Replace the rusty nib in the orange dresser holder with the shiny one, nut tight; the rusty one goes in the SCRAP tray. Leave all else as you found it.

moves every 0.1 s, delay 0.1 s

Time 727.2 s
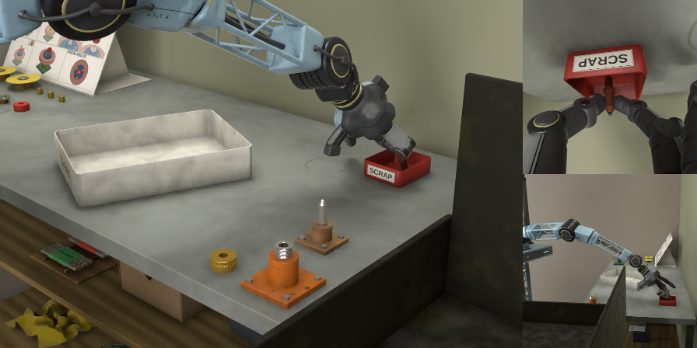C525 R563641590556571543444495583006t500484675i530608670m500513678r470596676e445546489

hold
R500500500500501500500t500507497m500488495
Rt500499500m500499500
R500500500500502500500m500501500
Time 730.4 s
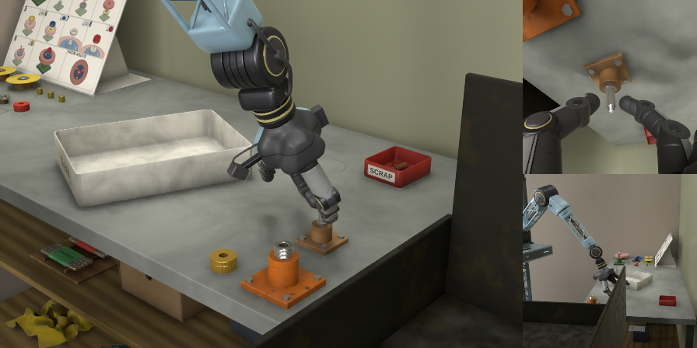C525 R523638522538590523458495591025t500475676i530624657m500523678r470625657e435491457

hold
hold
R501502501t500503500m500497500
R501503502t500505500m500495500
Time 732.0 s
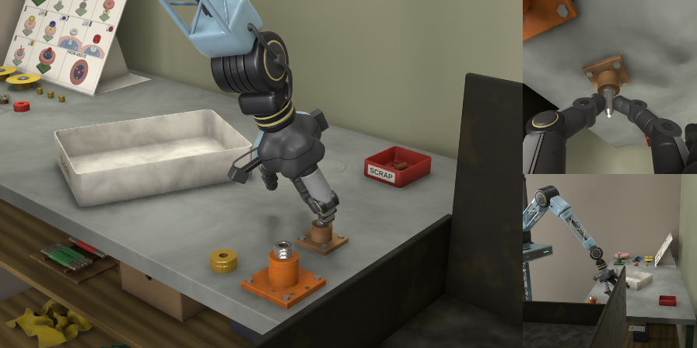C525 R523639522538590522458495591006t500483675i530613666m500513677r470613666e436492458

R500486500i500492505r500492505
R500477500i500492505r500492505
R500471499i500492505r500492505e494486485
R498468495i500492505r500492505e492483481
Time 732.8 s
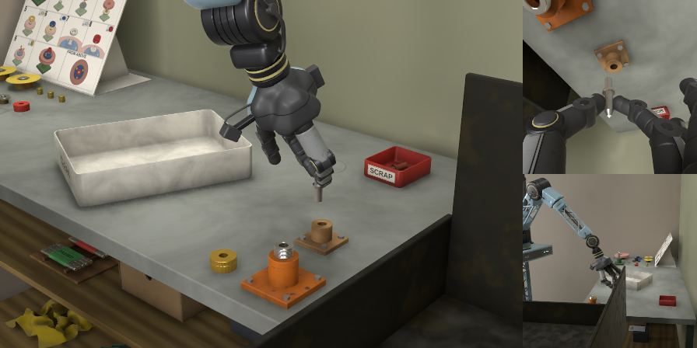C525 R520620514538590522459495591006t500483675i530596676m500513677r470597676e428479446

R478496453500501501500
R477500452
R478503455500501500500
R482506465500501500500
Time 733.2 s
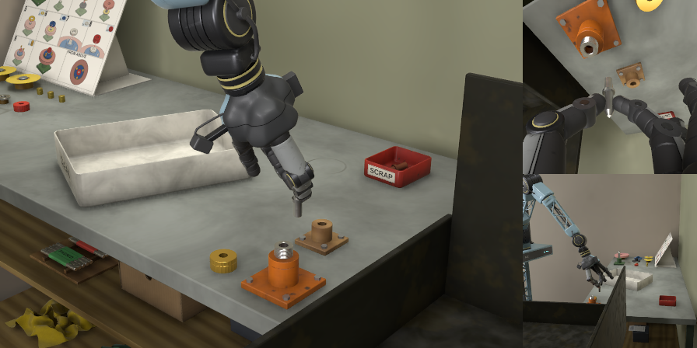C525 R511619495539590522460495592006t500483675i530596676m500513677r470597676e421471437

R488511478
R494511488
hold
R500501499
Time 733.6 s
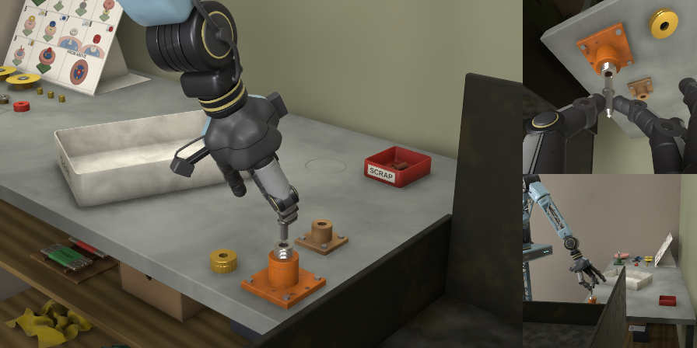C525 R508623489539590522461495592006t500483675i530596676m500513677r470597676e420470436

hold
hold
hold
R499502501
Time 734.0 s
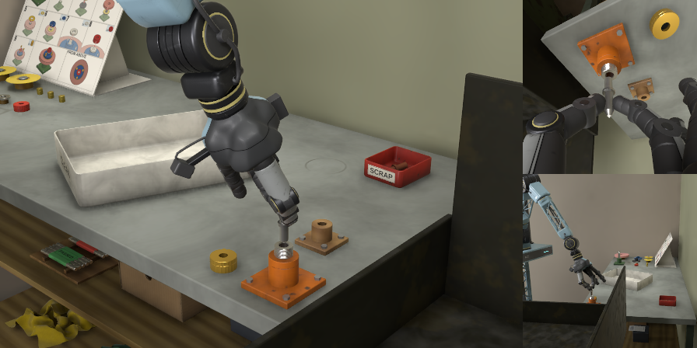C525 R508623489539590521461495592006t500483675i530596676m500513677r470597676e420470436

R500504502
R500505502
R500504501
R500505500
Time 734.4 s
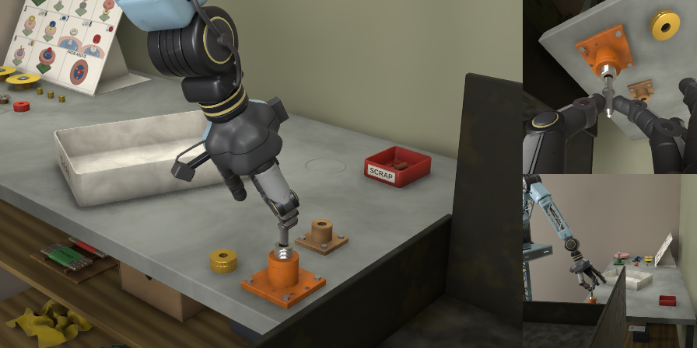C525 R508625490539590521461495592006t500483675i530596676m500513677r470597676e421471438

R500506500
R500506500
R499505499
R499505500
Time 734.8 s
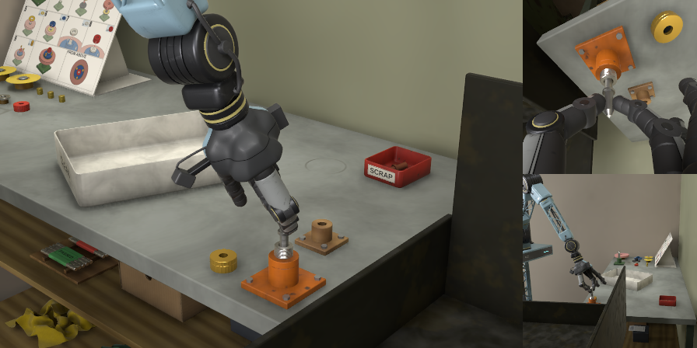C525 R508627489539590521461495592006t500483675i530596676m500513677r470597676e422472439

R500506500
R500506500
R500506499
R500506500
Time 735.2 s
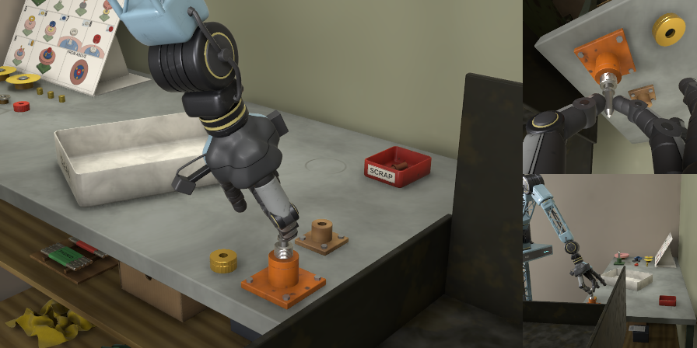C525 R508629489538590521461495592006t500483675i530596676m500513677r470597676e423473441

R500506501
R500504500
hold
hold
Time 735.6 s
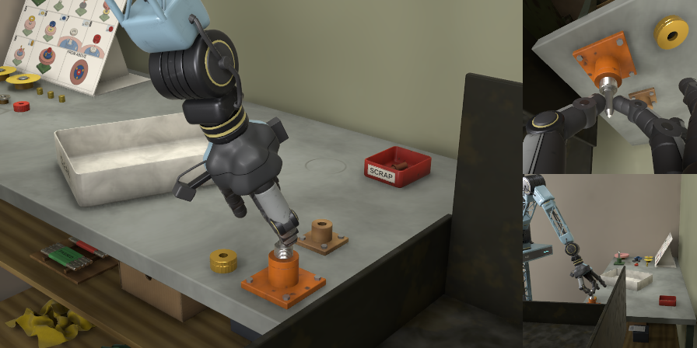C525 R508631490539590521461495592006t500483675i530596676m500513677r470597676e424474442

R500500500
hold
Rt500510496i500499500m500485494
R500500500500499500500t500503499m500496499
Rt500499500i500501500m500501500
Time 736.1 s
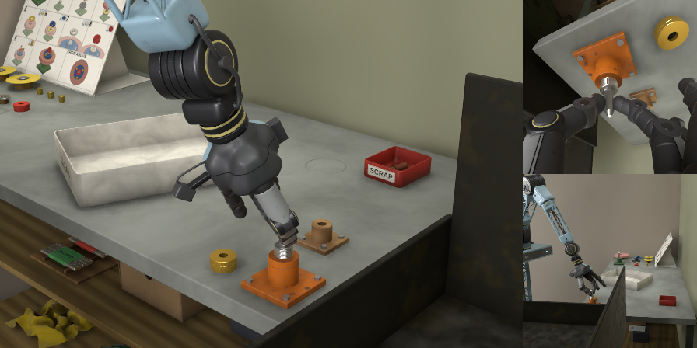C525 R508631490538590522460495592007t500483675i530595676m500513678r470597676e424474442

R500500500500498500500i500501500
R500500500500498500500t500499500
R500500500500498500500t500499500m500500499
R500498500t500497500m500503500
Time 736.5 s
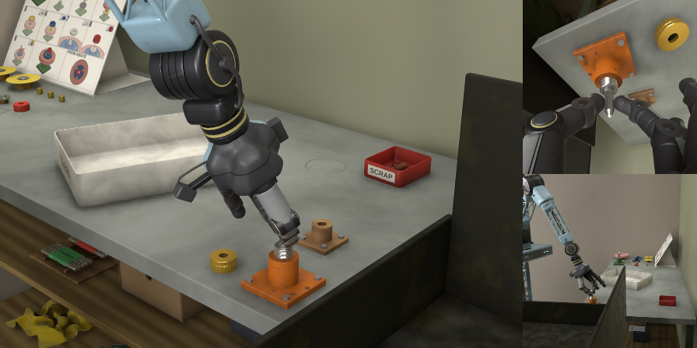C525 R508631490538590522458495591011t500481675i530596676m500515678r470597676e425475440

R500490500500499500500t500492500i500511494m500509500r500510494
R500479500499498500500t500488500i500517490m500512500r500516490
R500469500495491501500t500487500i500519488m500513500r500520487e491491470
R501464500491483501500t500488500i500517488m500512500r500516489e492494463
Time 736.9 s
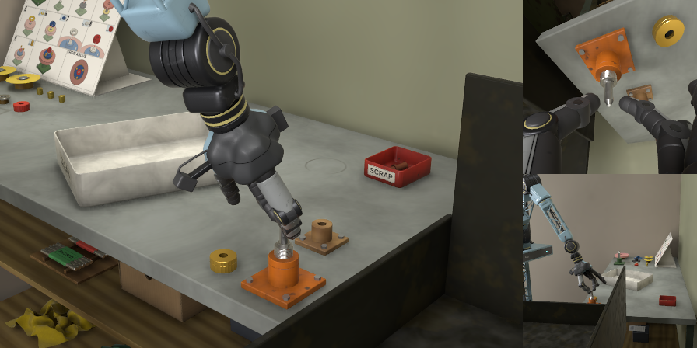C525 R508624490537590522453498588032t500471676i530611667m500526678r470612667e422472433

R502462500488477502500t500488500m500511500r500511491e495498459
R502462501487474503500t500488500i500507494m500511500r500507494e497502464
R500470502489478503500i500504497m500509500e499503475
R496482504492483502500i500503498r500503498
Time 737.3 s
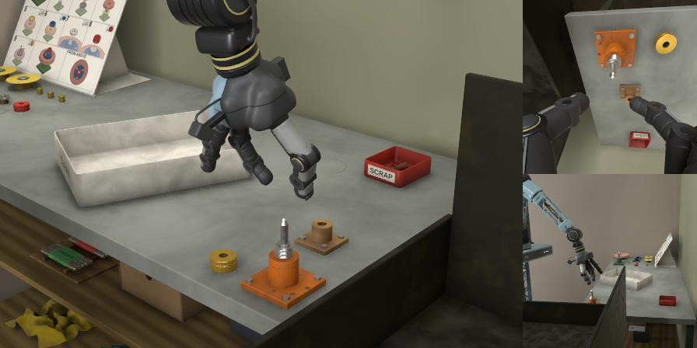C525 R508609490528595516428509568059t500458676i530623658m500540678r470623658e420472420

R492497507494485502500
R489509509494483503500
R485522511492478504500
R482529514490472505500
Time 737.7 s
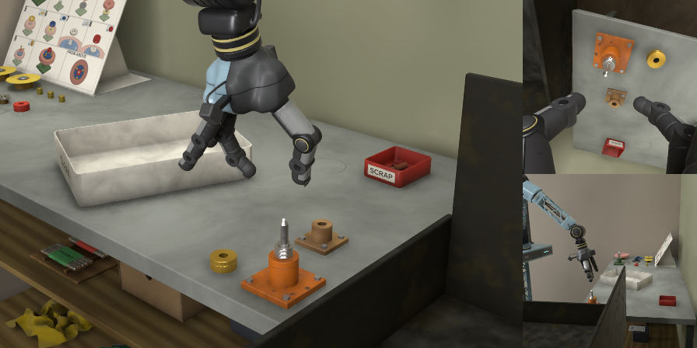C525 R503612493520597513413512547063t500456676i530624658m500542678r470625657e424475419

R478532516489469505500
R478533516490468506500
R478533516491467507500
R480534515492467508500
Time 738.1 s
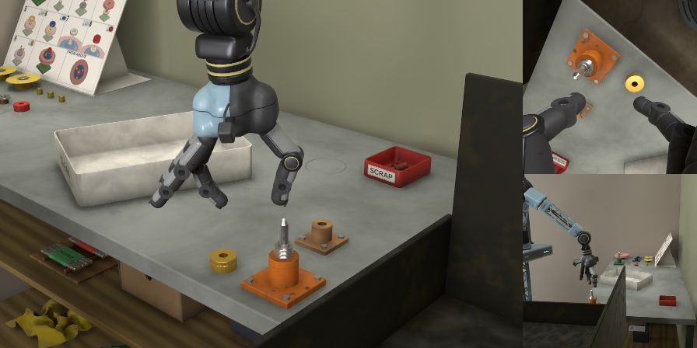C525 R494625499508600505400508502063t500456676i530624658m500542678r470625657e434487421

R481534514494468508500
R483533513495471507500
R489528508497481505500e518529505
R493522505499491503500
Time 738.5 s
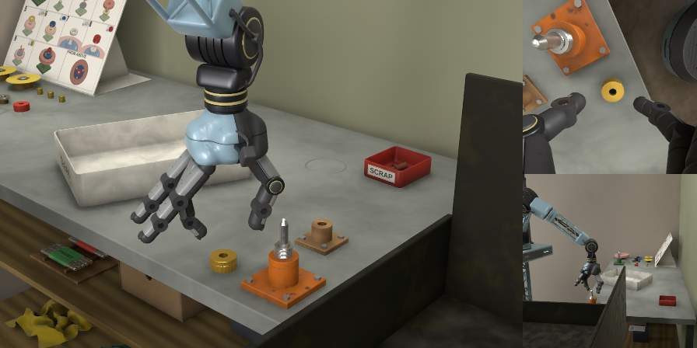C525 R487639504497600499407497463063t500456676i530624658m500542678r470625657e443500425

R497512501500497501500
hold
hold
hold
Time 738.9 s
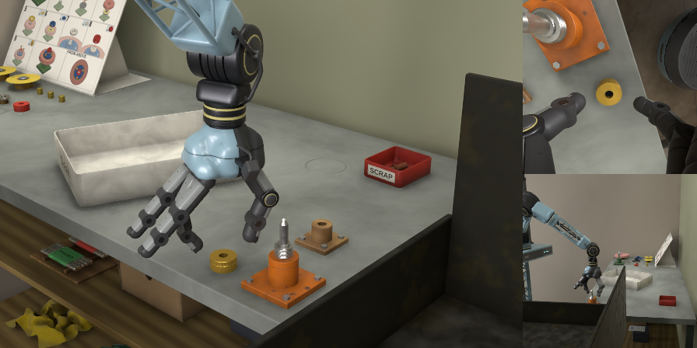C525 R486642504496600498408496461063t500456676i530624658m500542678r470625657e444503425

R500500500
R500503500t500503500m500497500
R500507500t500505500m500495500
R501512500
R500514500t500505500m500496500
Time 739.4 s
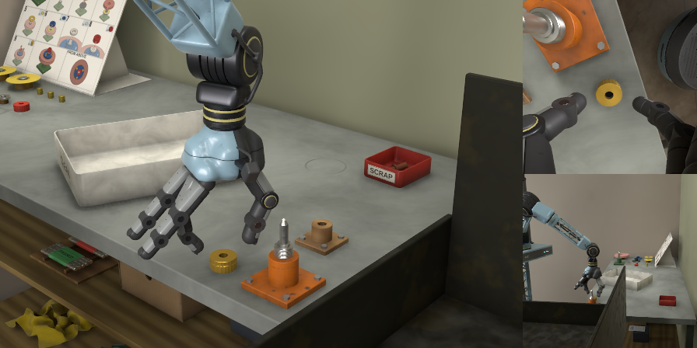C525 R486644504496600499408496461057t500458676i530624658m500539678r470625657e445504425

R500514500t500505500m500496500
R499511500m500496500
R500507501t500505500m500496500
Rt500505500m500496500
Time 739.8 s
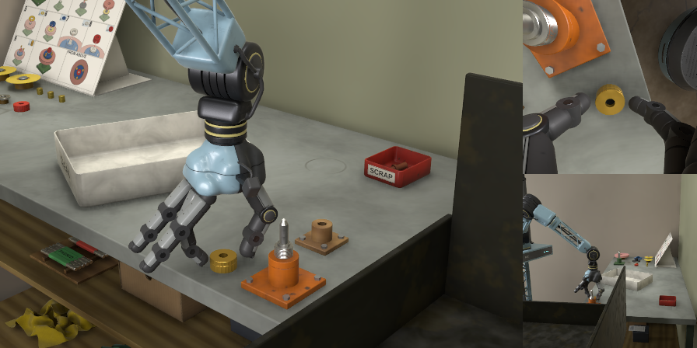C525 R487649504496600499408496461048t500463676i530624658m500534678r470625657e447507426

R500501500t500505500m500496500
Rt500505500m500496500
Rt500504500m500496500
Rt500504500m500496500
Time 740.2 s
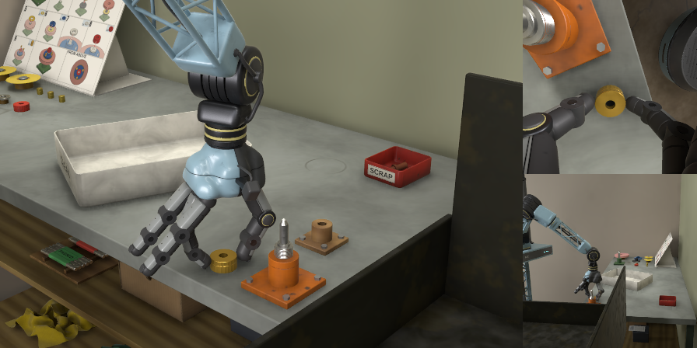C525 R487649504496600499408496461038t500469676i530624658m500530678r470625657e447507427

Rt500503499m500495499
Rt500510497i500497502m500484495r500496503
Rt500517494i500493506m500473490r500492506
Rt500518494i500491507m500472490r500493506
Rt500519494i500493505m500472490r500492506
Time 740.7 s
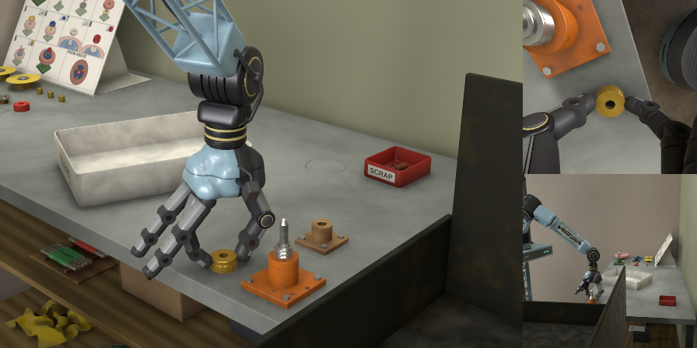C525 R487649504496600499408496461034t500470675i530617664m500528677r470619662e447507427

R500497500i500495504r500492506
R500488500i500498501r500492506
R500476500r500492505
R500461500500499500500i500499500r500492505
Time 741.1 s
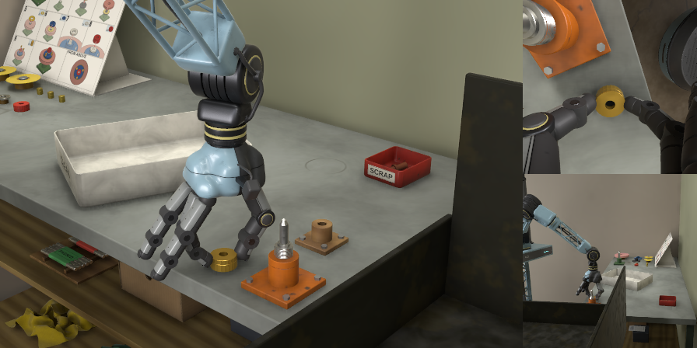C525 R487647504496600499408496461034t500471675i530608670m500528677r470610668e445504426

R501450500500498500500i500495503e485475489
R505444497500496500500i500494504r500494503e484475486
R510445493500495500500i500494503e485478486
R520456487500495500500i500497501r500496502e490487486
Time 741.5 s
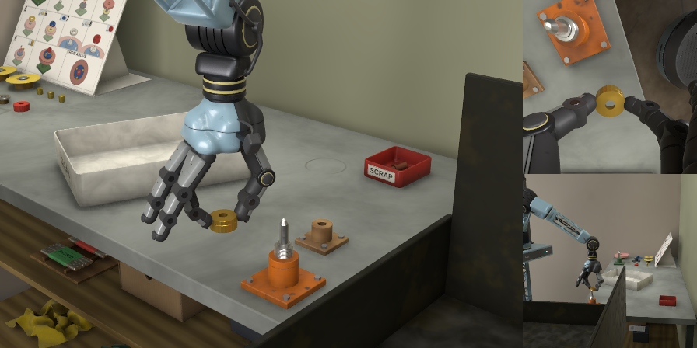C525 R488627503497600499410497457034t500471675i530604673m500528677r470602673e439494421

R529469482500495501500i500498501r500496502
R538485476499495501500i500496502r500496502
R541495474500496500500
R534506478500497500500
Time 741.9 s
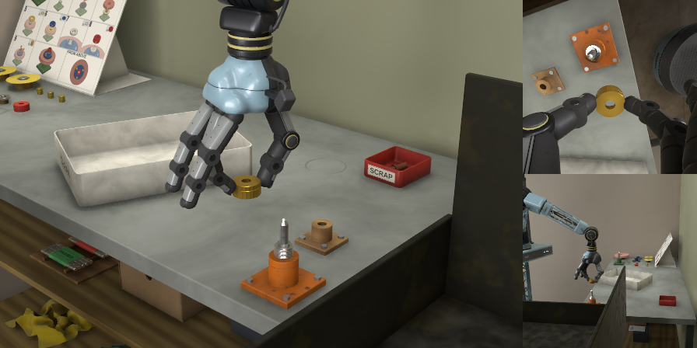C525 R500615496496600498413496451034t500471675i530599675m500528677r470597676e439496416

R524512484
R512517492i500498500r500498500
R505517498
R500511500i500498501r500499500
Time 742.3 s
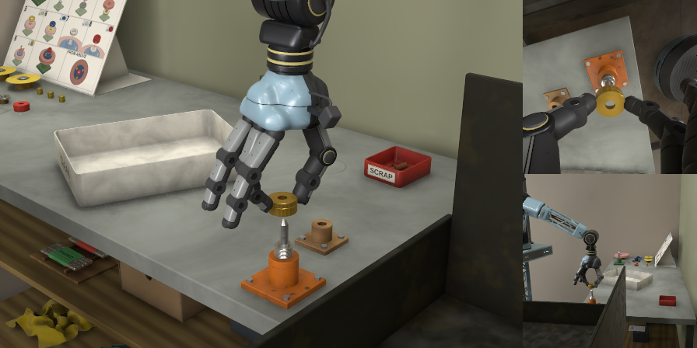C525 R509621490496600498414496449034t500471675i530596676m500528677r470595676e442502414

hold
hold
hold
hold
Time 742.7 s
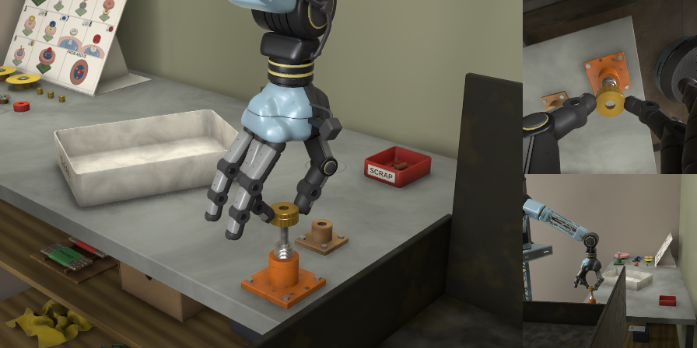C525 R509623490496600498414496449034t500471675i530595677m500528677r470595676e443502415

R500505499
R500510498
R500514499
R500513500e505509499
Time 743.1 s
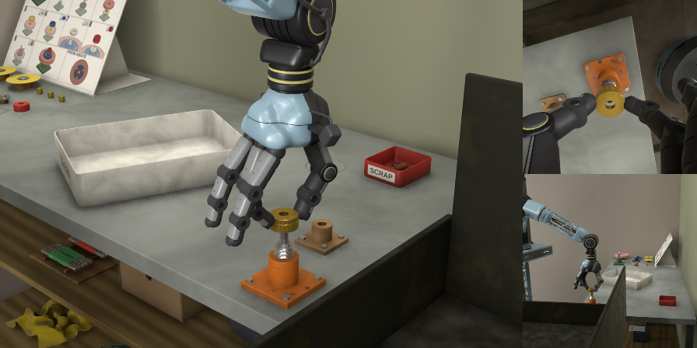C525 R509626490496600498414496449034t500471675i530595677m500528677r470595676e443504415

R500512500
R500512500
R500507500
hold
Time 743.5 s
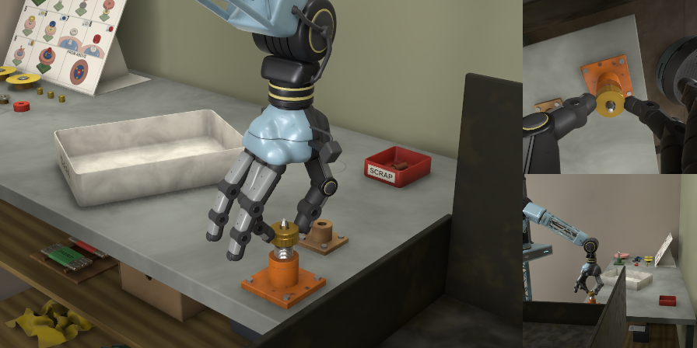C525 R509631490496600498414496449034t500471675i530594677m500528677r470595676e445507415

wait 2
R500500500
hold
R500501500
R500502500
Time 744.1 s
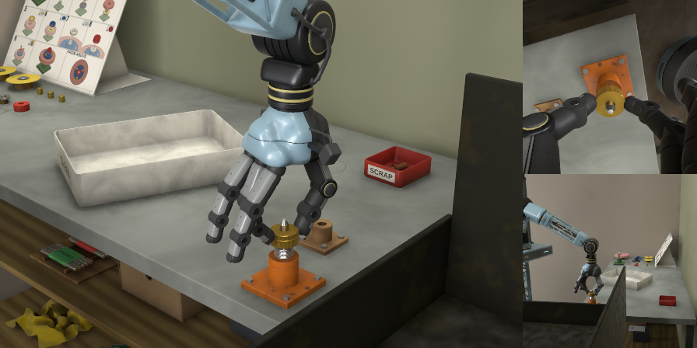C525 R509631490496600498414496449034t500471675i530594677m500528677r470595676e445507415

R500503500
R500503500
R500503500
R500503500
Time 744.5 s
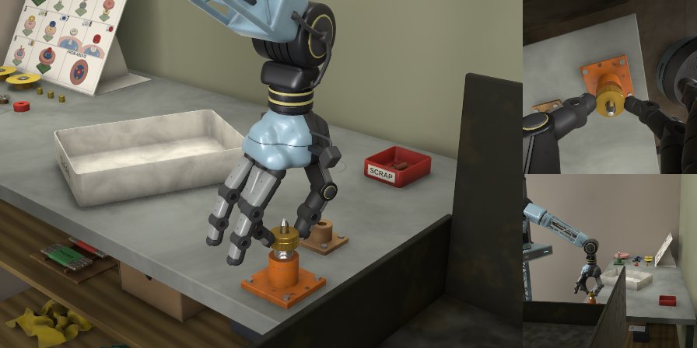C525 R509632490496600498414496449034t500471675i530594677m500528677r470595676e446507415

R499503500
hold
R500499500
hold
hold
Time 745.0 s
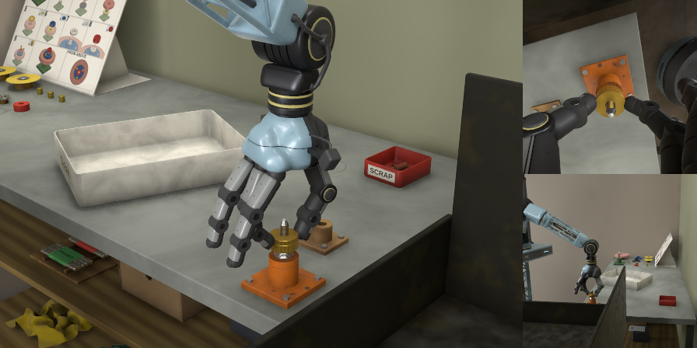C525 R509633490496600498414496449034t500471675i530594677m500528678r470595676e446507415

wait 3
R500500499500507500500
R500501499500514500500
R500500499500524500500
R500500500500532500500
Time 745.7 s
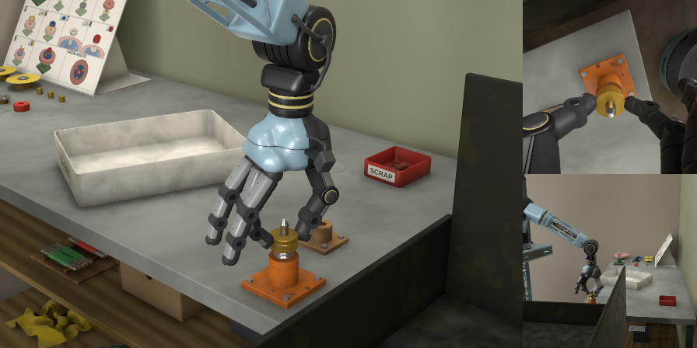C525 R509633490496600499406496466034t500471675i530594677m500528678r470595676e445506416

R500501500500541500500e493480522
R500501500499547500500
R500500500499551500500
R500501499500551500500
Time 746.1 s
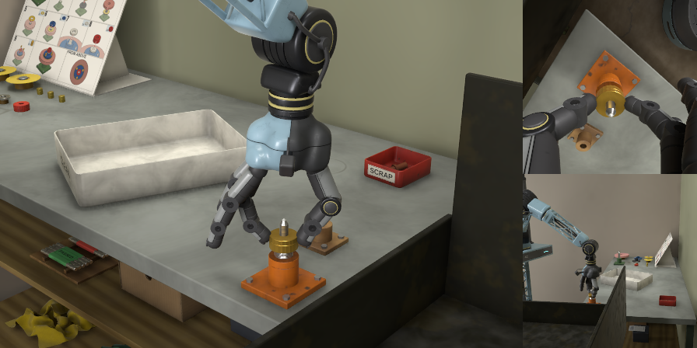C525 R509633490496600501404496528034t500471675i530594677m500528678r470595676e442498425

R500501499500551500500
R500501500500551500500
R500501500500552500500
R500501500500552500500
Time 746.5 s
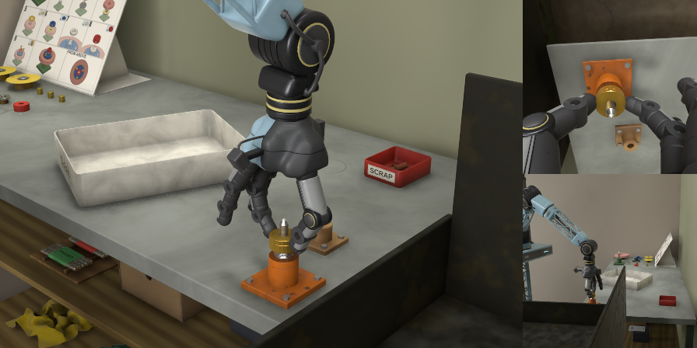C525 R509633490498600504447496585034t500472675i530594677m500529678r470595676e439492432

R500501500499551500500m500471489
R500501500499551500500
R501501500500551500500
R501501500500551500500
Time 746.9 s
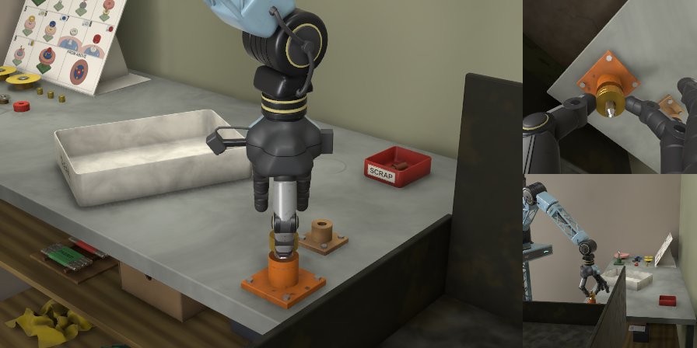C525 R509633490501600504516496599034t500471675i530594677m500528678r470595676e435487442

R501501500500551500500
R501501500499552500500e492494527
R501501500499552500500
R501501500499551500500
